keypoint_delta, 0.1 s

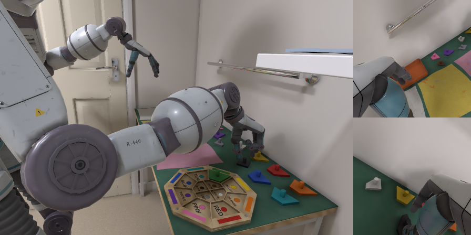R 262 341 639, 6 100 2, 97 -6 23, 17, tips 22 32 153, 23 84 155, 9 54 93. L -172 113 1042, 0 100 0, -96 0 -29, 119, tips 21 14 152, 30 -130 154, 6 -130 154. Base. Camera 1128, 1 31 95, 100 -3 0

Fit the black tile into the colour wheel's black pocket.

R500505500504500501496500499t500500500i500500500m500500500 L500500500 B500500500
